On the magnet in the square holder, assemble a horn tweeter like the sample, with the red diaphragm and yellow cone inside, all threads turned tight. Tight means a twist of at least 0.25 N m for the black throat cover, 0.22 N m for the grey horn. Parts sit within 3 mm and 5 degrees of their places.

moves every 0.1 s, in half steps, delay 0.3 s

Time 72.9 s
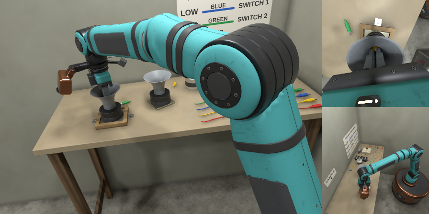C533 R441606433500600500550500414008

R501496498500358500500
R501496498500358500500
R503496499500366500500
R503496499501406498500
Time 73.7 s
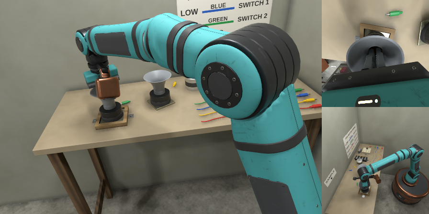C533 R441606433500600500588500548008

hold
R503498499500526500514
R503496499500570500500
R503496499500612500500
R503496499500634500500
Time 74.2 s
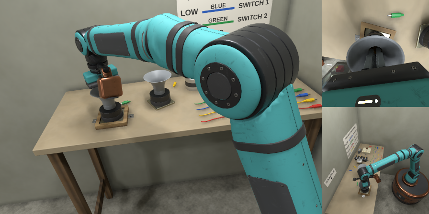C533 R441607433500600500587500550008

R503496499499640502500
R503496499499642502500
R503496499500642500500
R503496499500642500500
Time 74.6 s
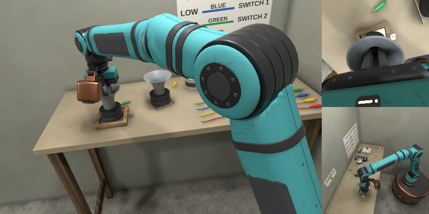C533 R441607433500600500600500490017

R503496499500642500500
R503496499502642501500
R503496499502642501500
R503496499502642501500
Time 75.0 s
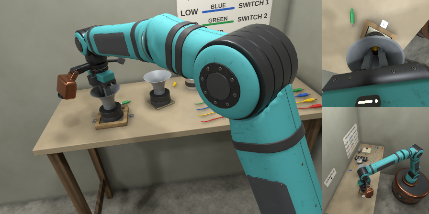C533 R441607433501600500559499420017

R503496499502642501500
R503496499502640501500
R503496499502640501500
R503496499500642500500
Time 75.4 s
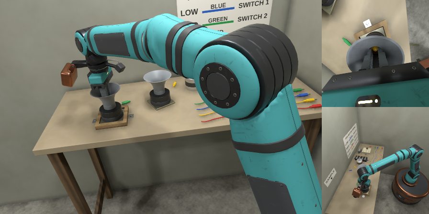C533 R441607433500600500480500402017

R503496499500642500500
R503496499500642500500
R503496499501642498500
R503496499501642498500
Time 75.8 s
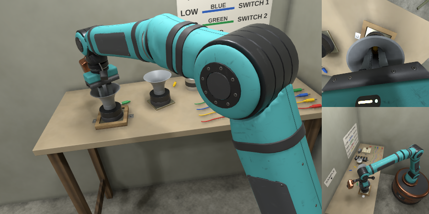C533 R441607433500600499414499449017

R503496499501642498500
R503496499501640498500
R503496499500640500500
R503496499500642500500
